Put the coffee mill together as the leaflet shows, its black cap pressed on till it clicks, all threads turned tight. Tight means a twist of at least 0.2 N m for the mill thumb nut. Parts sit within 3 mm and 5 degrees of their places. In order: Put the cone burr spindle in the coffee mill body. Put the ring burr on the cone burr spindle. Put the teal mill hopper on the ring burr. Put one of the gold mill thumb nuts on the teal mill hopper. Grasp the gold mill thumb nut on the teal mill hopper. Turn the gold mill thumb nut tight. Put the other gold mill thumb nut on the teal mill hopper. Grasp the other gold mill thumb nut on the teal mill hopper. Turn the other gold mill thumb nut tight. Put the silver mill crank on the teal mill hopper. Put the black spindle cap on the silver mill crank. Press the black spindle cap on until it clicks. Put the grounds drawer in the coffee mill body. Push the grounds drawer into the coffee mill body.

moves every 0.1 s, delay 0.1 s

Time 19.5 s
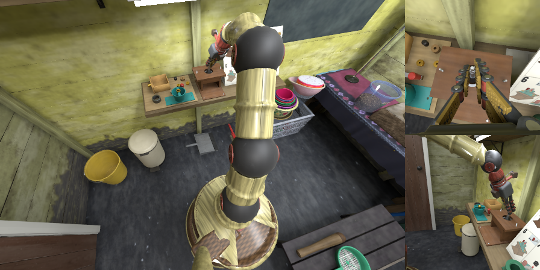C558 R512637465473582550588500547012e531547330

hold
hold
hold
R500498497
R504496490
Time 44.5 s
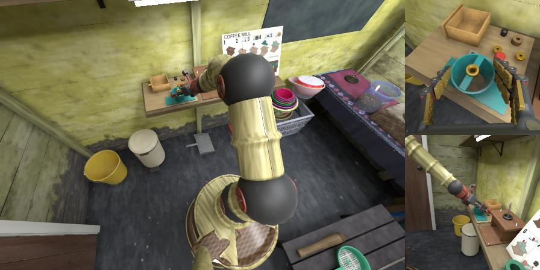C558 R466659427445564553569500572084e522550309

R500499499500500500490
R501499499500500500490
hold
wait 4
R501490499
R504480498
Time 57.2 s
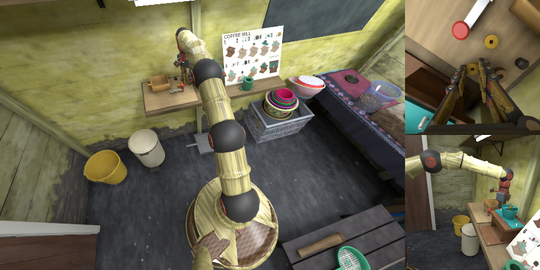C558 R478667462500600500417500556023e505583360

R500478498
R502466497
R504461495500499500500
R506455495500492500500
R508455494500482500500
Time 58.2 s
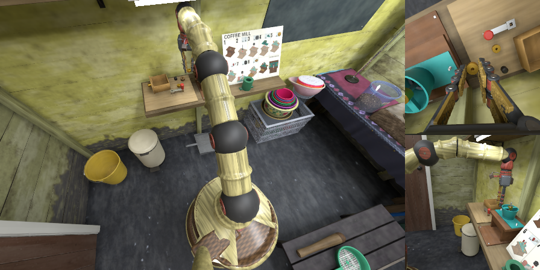C558 R482641459500600500400500497023e508574357

R505494495500453500500
R505495496501453499500
R504495496501453499500
R504494496500453500500
R504495496500453500500
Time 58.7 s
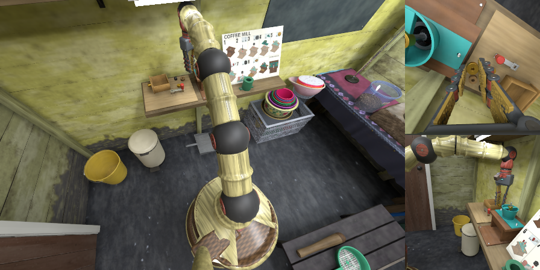C558 R484640458500600501439501420023e510571355

R505496496500453500500
R504495495501453499500
R504494495501453499500
R505494496501455500500
R510496499500464500500
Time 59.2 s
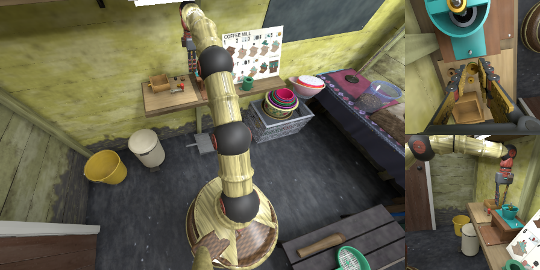C558 R487638457500600501524500403023e511569353

R514497502500474500500
R514497504500486500500
R511498503
R506498501
hold
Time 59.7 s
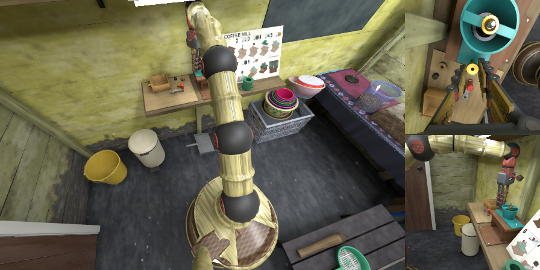C558 R493637458500600500561500421023e514569354

hold
R500498498500499499500
hold
R500498498500500500500
R500498498
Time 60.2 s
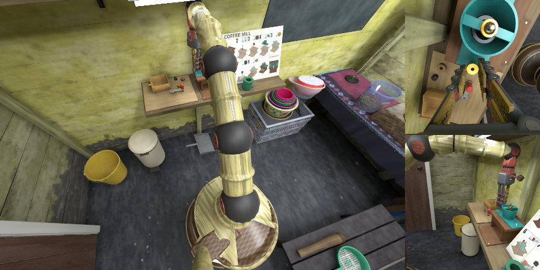C558 R494637458501600500561500421023e514570355

R500500499
R500502499
R500504499
R500503499
R500503498
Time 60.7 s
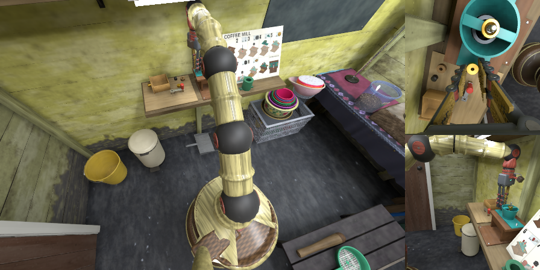C558 R494639459500600500561500421023e514570355

R500503498
hold
hold
hold
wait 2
R500499498
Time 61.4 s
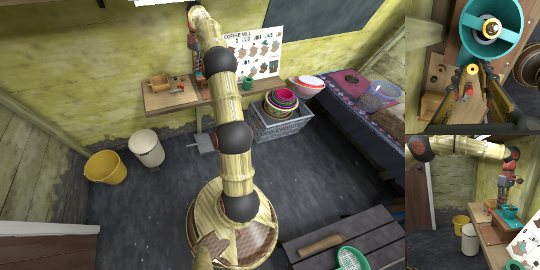C558 R494641459500600500561500421023e514570355

hold
hold
R500498498501523500500
R500498498500546500500
R500498498500555501500
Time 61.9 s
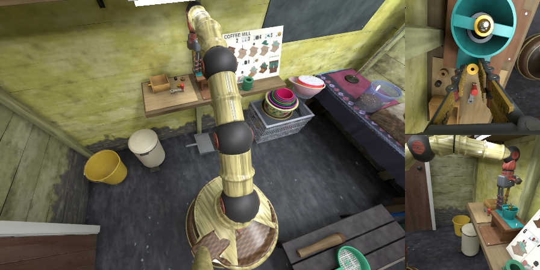C558 R494641459501600500541500409023e514570354

R500498498500555501500
R500498498500555501500
R500498497500555500500
R500498497500555500500
R500498497500555501500
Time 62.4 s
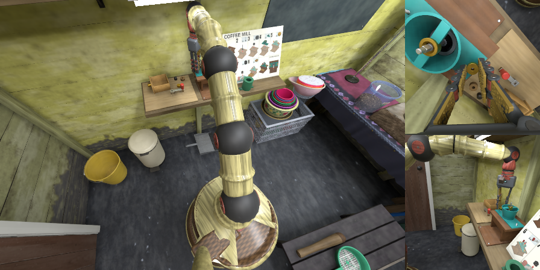C558 R494641459501600501442501418023e514570354

R500498497500555501500
R500498497499555501500
R500498497499556501500
R500498497499556501500
R499498497500555501500
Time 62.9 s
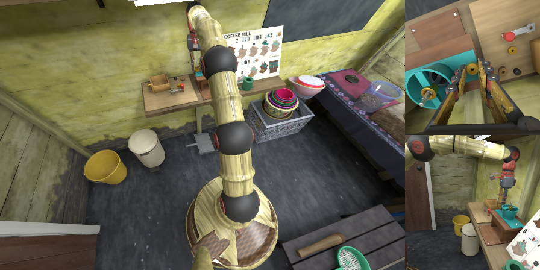C558 R494641458501600501400500509023e514569354

R499498498500555501500
R499498498500555501500
R499498498500555501500
R499498498500555501500
R499498498500553501510
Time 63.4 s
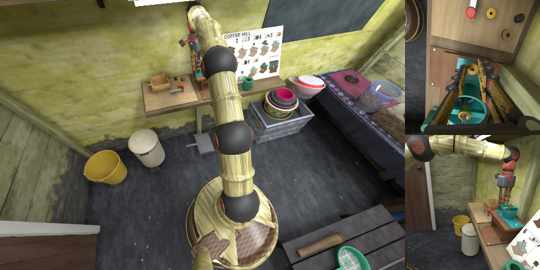C558 R494641459501600500458500591023e514570354

R499498498500540501506
R499498498500525501500
R500498498500512501500
R500498498
hold
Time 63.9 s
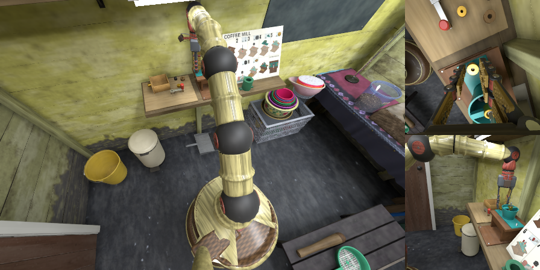C558 R494641459500600500510500600030e514570355

hold
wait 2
R500498499
R500498499501497500500
R500498499501477499500
R500498499500456499500
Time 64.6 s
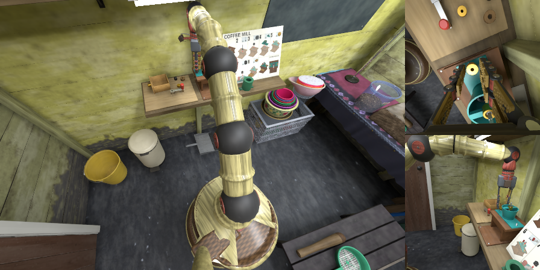C558 R494641459500600501503499600029e514570354

R500498499500447500500
R500499498500445500500
R500498498501445499500
R500498498501445499500
R500498498500445500500
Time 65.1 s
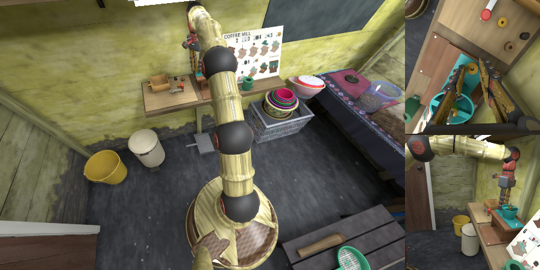C558 R494641459500600501424500565029e514570355

R500498498500445500500
R500498499500445499500
R500498498500445499500
R500498498500445500500
R500498498501445500500
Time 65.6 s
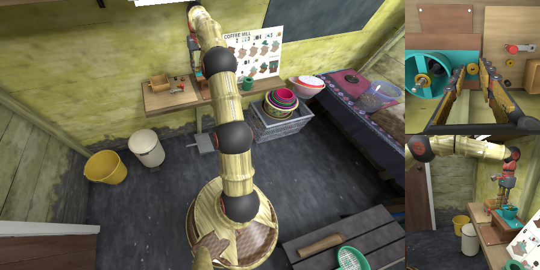C558 R494641459500600500409500458029e514570355

R500498498501444499500
R500498498501444499500
R499498499500445500500
R500498499500445500500
R500499498501445499500
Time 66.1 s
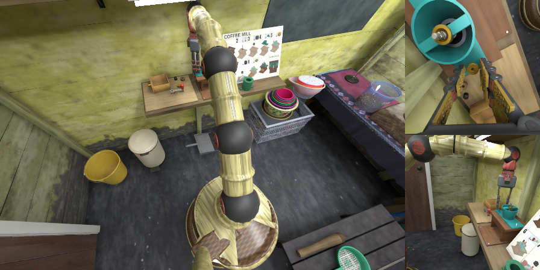C558 R494641459500600500492500400029e514570355

R500498498501448499486
R500497498500460500500
R500498498500479500500
R500499498500511500500
R499498498500540500500
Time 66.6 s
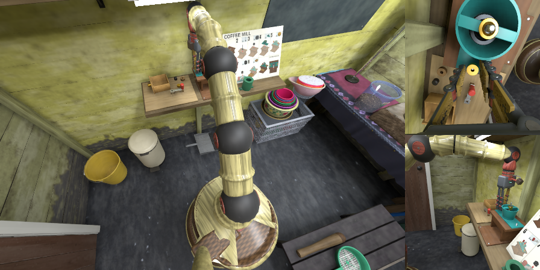C558 R494641459500600500554500416028e514570355

R500498498500553500500
R500498499500555500500
R500498499500555501500
R499498499500555501500
R499498499500555501500
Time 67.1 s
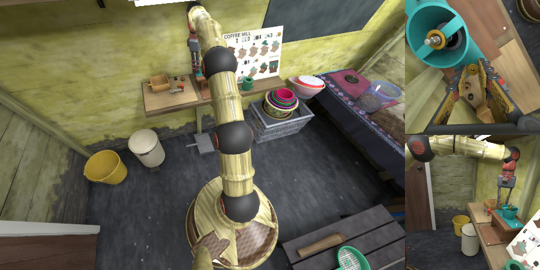C558 R494641459500600500460500408024e514570355

R499498499500555501500
R500498499500556501500
R500498500500556501500
R500498500500555501500
R500498500501555501500
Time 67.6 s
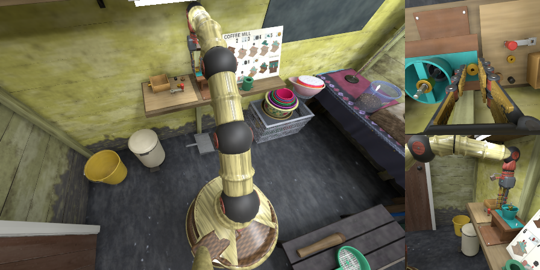C558 R494641459500600500401500489024e514570355

R500498500501555500500
R500498500501555500500
R500498500501555501500
R501498500501556501500
R501498500500556500500
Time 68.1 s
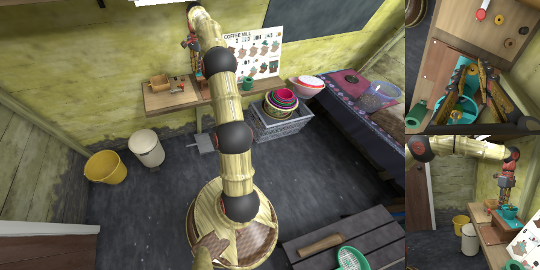C558 R494641459500600500440500580024e514570355

R501498499500553500510
R501498499501539500506
R501498499501521500500
R501498499501489500500
R500498498501460500500
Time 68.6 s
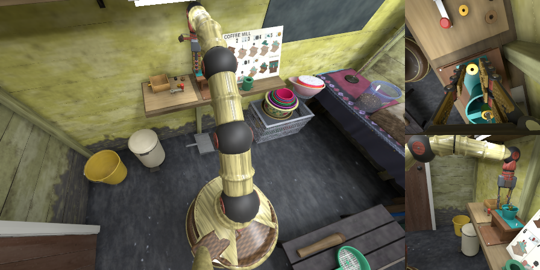C558 R494641459500600500502500600030e514570355

R500497498501447499500
R500497498500444499500
R499498498500444499500
R500499499500445500500
R500498498500445500500
